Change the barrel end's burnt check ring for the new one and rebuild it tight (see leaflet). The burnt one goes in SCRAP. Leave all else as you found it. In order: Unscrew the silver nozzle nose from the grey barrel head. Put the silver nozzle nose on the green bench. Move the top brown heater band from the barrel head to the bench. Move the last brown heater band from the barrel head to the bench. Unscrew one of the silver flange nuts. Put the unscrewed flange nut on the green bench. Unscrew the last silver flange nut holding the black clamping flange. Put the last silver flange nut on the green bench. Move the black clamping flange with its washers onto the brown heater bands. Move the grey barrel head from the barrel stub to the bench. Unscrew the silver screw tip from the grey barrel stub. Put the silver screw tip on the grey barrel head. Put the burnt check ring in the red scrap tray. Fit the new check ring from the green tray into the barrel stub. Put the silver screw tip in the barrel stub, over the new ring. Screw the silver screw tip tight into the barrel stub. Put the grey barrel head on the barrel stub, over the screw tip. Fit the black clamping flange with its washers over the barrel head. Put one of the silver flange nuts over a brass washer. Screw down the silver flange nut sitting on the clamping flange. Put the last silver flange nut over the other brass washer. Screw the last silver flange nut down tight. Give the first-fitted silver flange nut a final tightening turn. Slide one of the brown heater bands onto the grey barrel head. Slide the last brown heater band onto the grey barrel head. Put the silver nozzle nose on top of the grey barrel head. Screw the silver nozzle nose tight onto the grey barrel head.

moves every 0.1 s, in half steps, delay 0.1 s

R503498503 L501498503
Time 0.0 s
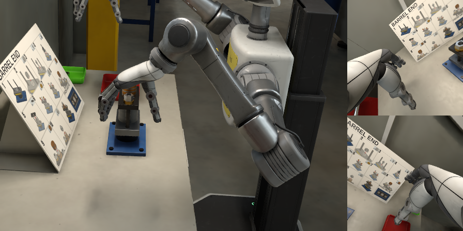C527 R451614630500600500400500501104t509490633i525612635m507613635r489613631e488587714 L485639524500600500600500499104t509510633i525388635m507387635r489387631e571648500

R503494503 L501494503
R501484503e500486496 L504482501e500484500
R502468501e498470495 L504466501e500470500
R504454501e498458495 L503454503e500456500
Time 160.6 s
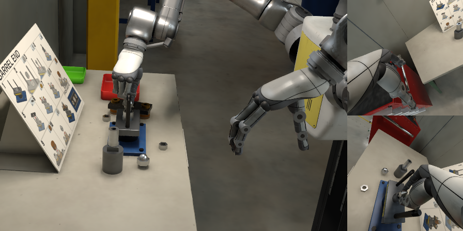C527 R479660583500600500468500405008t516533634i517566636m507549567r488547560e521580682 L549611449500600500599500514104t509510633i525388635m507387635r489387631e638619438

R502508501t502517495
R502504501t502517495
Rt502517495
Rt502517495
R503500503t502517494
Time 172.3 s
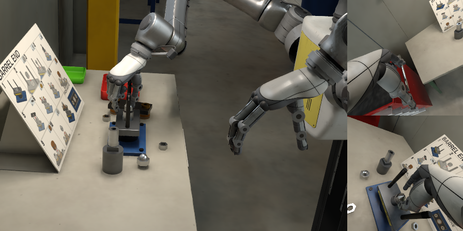C527 R479662579500600500425500434022t514523635i516574635m506547580r489543571e519582679 L549611449500600500599500514104t509510633i525388635m507387635r489387631e638619438

R513500548t501503499
R473500558t500501500
R450500530
R453500488
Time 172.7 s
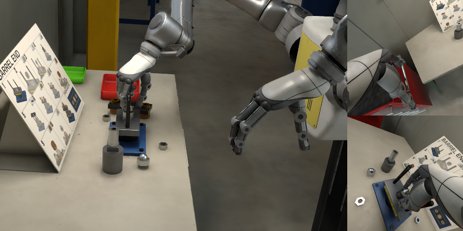C527 R479662586499600500425500434019t515527634i516578636m506547580r489544571e521583685 L550611449500600500599500514104t509510633i525388635m507387635r489387631e638619438

R489498457e482498452
R532498446e484498457
R553496473e495500490
R550498515e507504522
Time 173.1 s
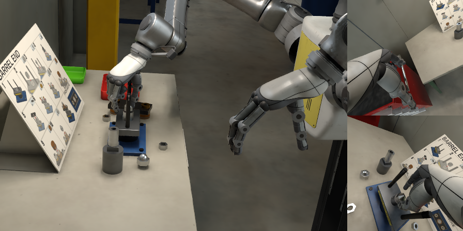C527 R479662579500600500425500434022t514523635i516575635m506547580r489543571e519582679 L549611449500600500599500514104t509510633i525388635m507387635r489387631e638619438

R513500550e516500543
R473500558
R451500528
R453500488i500493500
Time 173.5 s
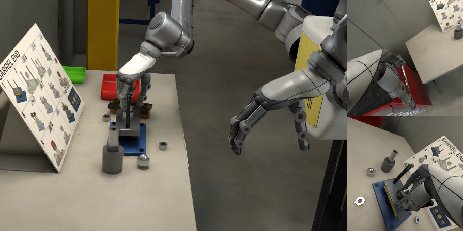C527 R479662586499600500425500434020t515527634i516579636m506547580r489544571e521582685 L550611449500600500599500514104t509510633i525388635m507387635r489387631e638619438

R489498457i500497500
R529496447i500499500
R534496479
R515496521t501507499e508496518
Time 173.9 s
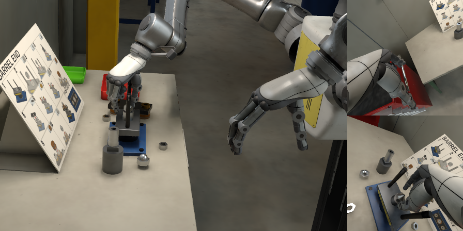C527 R479662579500600501425500434022t514522635i517574635m506547580r489543571e519583679 L549611449500600500599500514104t509510633i525388635m507387635r489387631e638619438

R500498532t501505499
Rt500501499
hold
Rt500499500
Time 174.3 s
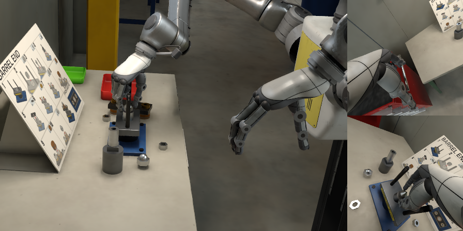C527 R479662583500600500424500434017t515528634i517574635m506547580r489543571e520582682 L549610449500600500599500514104t509510633i525388635m507387635r489387631e638619438

R504498501
hold
hold
hold
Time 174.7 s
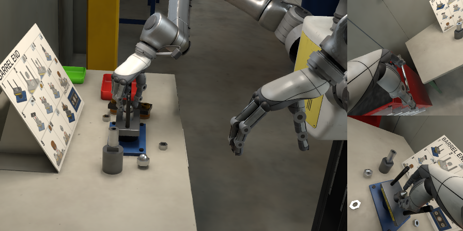C527 R479662583500600500424500434017t515527634i517574635m506547580r489543571e520582682 L549611449500600500599500514104t509510633i525388635m507387635r489387631e638619438

R502500501500506500500
R502498501500514500500t500501500i499499500
R502498501498524499500t501504500i500495500
R501498503500530500500
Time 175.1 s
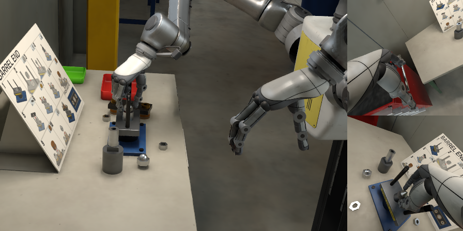C527 R479662583500600500420500440017t515528634i516574635m506547580r489543571e519583681 L549611449500600500599500514104t509510633i525388635m507387635r489387631e638619438

R501498503500522500500i500495500
Rt500503500i500495500
Ri500495500
Rt500503501i500497500
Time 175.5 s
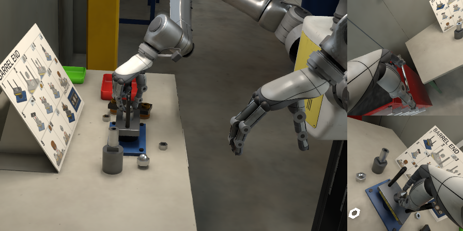C527 R479662583500600500413500451010t515532634i517569636m506547580r489543571e519583680 L549611449500600500599500514104t509510633i525388635m507387635r489387631e638619438

Rt500504499i501493498
Rt501517495i503480493m500500497r500501497
Rt503529488i506469486r500500497
Rt503533486i506466484m500500496r500500497
Rt504534486i507466484m500500497r500500497
R503498503499504502500t504533486m500500497r500500497
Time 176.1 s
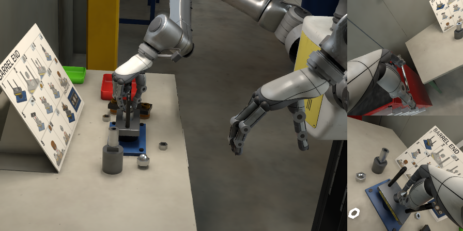C527 R479662583500600500413500450006t516534634i517566635m506548576r489544568e519583680 L549611449500600500599500514104t509510633i525388635m507387635r489387631e638619438

R503498503500524500500t503533486m500500497r500500497
R501498503500544500500t504533486m500500497r500501497e490494464
R501498503500554500500t504533486m500500497r500501497
R503498503500558500500t504534485m500500497r500501497
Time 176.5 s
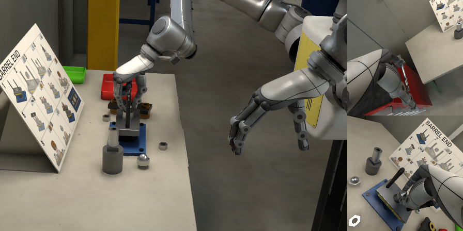C527 R479662583500600500403500475007t516534634i517566635m507548573r489544564e517582674 L549611449500600500599500514104t509510633i525388635m507387635r489387631e638619438

R503500503502558501500t504534485m500500497r500501497e489490440
R504500501502554501500t503534485m500500497
R504498501502536501500t503534485m500500497r500501499
Rt504534485r500501499
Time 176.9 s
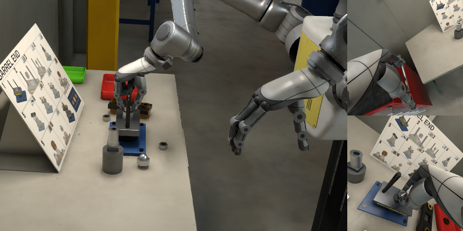C527 R479662583500600500400500509007t516533634i517566635m507548569r489546561e516581665 L549611449500600500599500514104t509510633i525388635m507387635r489387631e638619438

Rt504534485m500501498
Rt504534485
Rt504534485
Rt504534485
R503498503500500500500t503527490i504474489
R503498503500484500500t501509497i501491497
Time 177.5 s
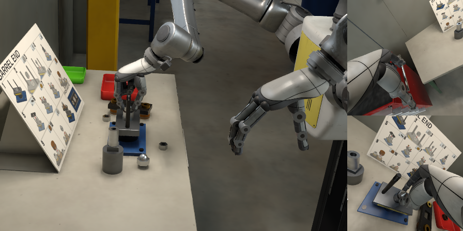C527 R479662583499600500400499509008t516533634i518566635m507549567r489546560e516581665 L549611449500600500599500514104t509510633i525388635m507387635r489387631e638619438

R503498503500470500500t500499500i500501500
R503500503500476500500
R503498503498490499500t500499500
Rt500499500i500500499
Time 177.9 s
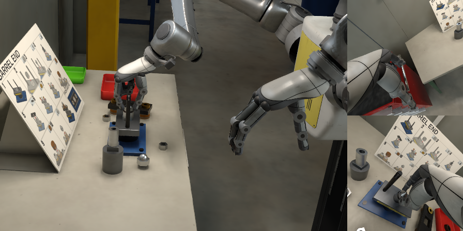C527 R479662583499600501400499494011t515531634i518568636m507549567r489546560e516582669 L549611449500600500599500514104t509510633i525388635m507387635r489387631e638619438

Rt500497500i500502500
Rt499494500i499506500m500498503r500499503
Rt499495500i499507500m500500505r500498506
Rt500497500i499504500m500499506r500497507
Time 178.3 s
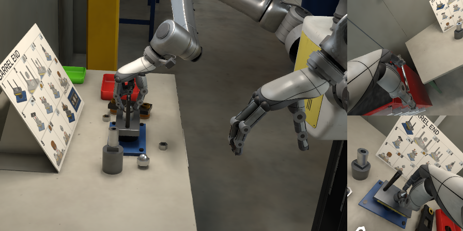C527 R479662583500600500400500494016t515528634i517572636m507548569r489546562e516582670 L549611449500600500599500514104t509510633i525388635m507387635r489387631e638619438

Rm500500507r500498507
Rt500501500m500500504r500499505
R501488503m500501504
R501474503m500500502r500500502
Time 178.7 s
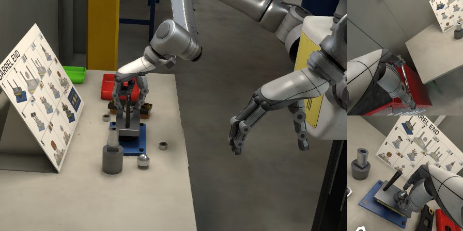C527 R479662583500600500400500494019t515526634i516575636m507548576r489543570e517582670 L549611449500600500599500514104t509510633i525388635m507387635r489387631e638619438

R502462501m500500502e510474497
R503454499500498500500t500498500i500501500m500500502e512468496
R500438483500492500500t499495500i500505500m500500502
R496428462500486500500t499492500i500508500
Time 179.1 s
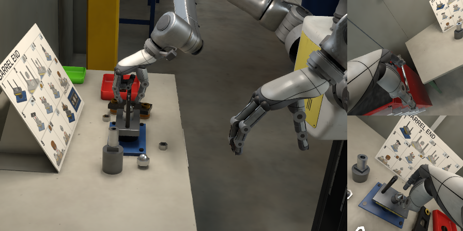C527 R479654582500600500400500492019t515526634i517576636m507548578r489543571e519575670 L549611449500600500599500514104t509510633i525388635m507387635r489387631e638619438

R490438432500480500500t498490500i499510500m500499501
R487458407500478500500t498489500i499511500m500499501e493488424
R486480392500478500500i500508500e488502409
R485498389499478502500t499495500e485518406
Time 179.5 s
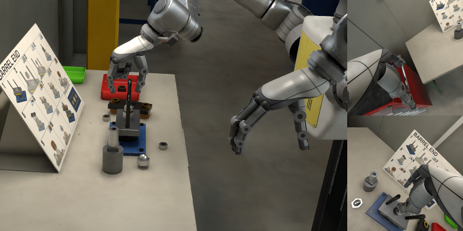C527 R476643566500600500402500478037t513514634i516588636m507547580r489543571e518572656 L549611449500600500599500514104t509510633i525388635m507387635r489387631e638619438

R486518398499480502500e485530411
R490532410497480501500
R494538438497484501500
R496538466497490501500
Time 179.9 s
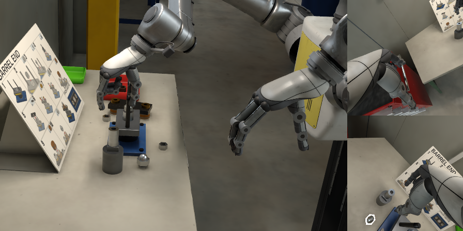C527 R474647545501600501407501464041t512511634i516591636m507547580r489543571e516578640 L549611449500600500599500514104t509510633i525388635m507387635r489387631e638619438

R500524489497494501500
R500508500
hold
R503498503499500502500
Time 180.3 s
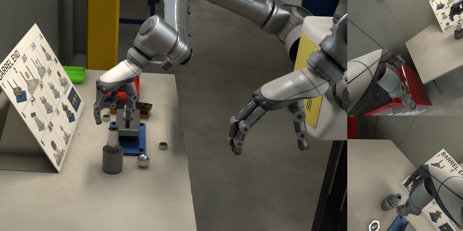C527 R473651542500600500408500461041t512511634i516591636m507547580r489543571e515581639 L549611449500600500599500514104t509510633i525388635m507387635r489387631e638619438

hold
R501498503
hold
Rt500498500i501503500m500500504
Rt499491501i503511501m499505524
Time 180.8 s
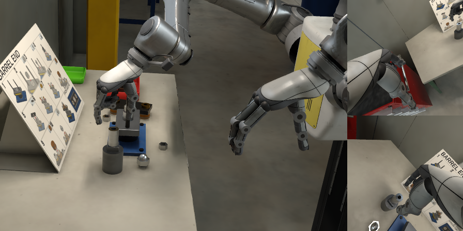C527 R473652542500600500408500460041t512511634i516591636m507547580r489543571e515581639 L549611449500600500599500514104t509510633i525388635m507387635r489387631e638619438

Rt497484500i506517500m498526545
Rt497482499i507515499m499551547
Ri506511498m498560530
Rm502539510
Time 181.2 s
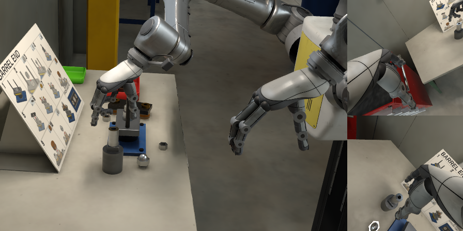C527 R473652542500600500408500460085t509493634i523608636m505581631r489543571e515581639 L549611449500600500599500514104t509510633i525388635m507387635r489387631e638619438

Rm502520501
Rt500499500
hold
R502500501t501504501i500496501m500497501
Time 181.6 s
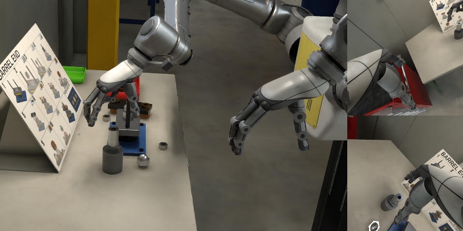C527 R473652542500600500408500460104t509490633i525612635m507612635r489543571e515581639 L549611449500600500599500514104t509510633i525388635m507387635r489387631e638619438

R502512501t501507501i500492501m500493500
R501528503t502510500i500490500m500490500
R501548503t502510500i500489500m500489500
R501564503t502510500i500490500m500489500e489538489
